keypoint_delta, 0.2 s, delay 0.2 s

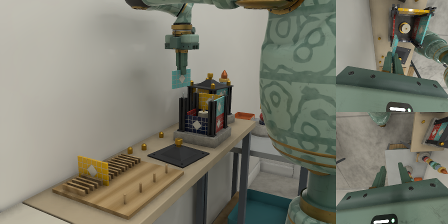R 500 7 1184, -1 100 1, -94 -1 34, 34. L 47 131 1071, 1 100 -1, 76 -1 -65, 5. Base. Camera 379, 0 25 97, 100 0 0

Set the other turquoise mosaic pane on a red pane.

R500500500500500500500500500 L533509548497501507500500495 B500500500
